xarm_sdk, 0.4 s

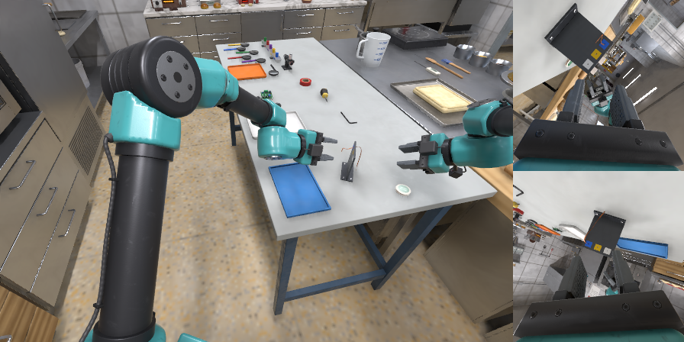R 709 -227 137, 34 71 -61, -87 -1 -50, 40. L 679 -10 139, 52 -80 -30, 50 0 86, 40. Camera 48 24 625, 68 21 -70, 29 -96 0
right.set_servo_cartesian([708.7, -226.7, 137.1, -141.1, 37.9, -63.2])
right.set_gripper_position(362)
left.set_servo_cartesian([679.0, -9.9, 138.8, 109.2, 23.8, 41.3])
left.set_gripper_position(363)

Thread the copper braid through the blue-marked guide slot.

right.set_servo_cartesian([706.4, -225.7, 139.7, -141.2, 38.0, -63.1])
left.set_servo_cartesian([675.2, -5.7, 145.0, 112.8, 26.9, 43.5])
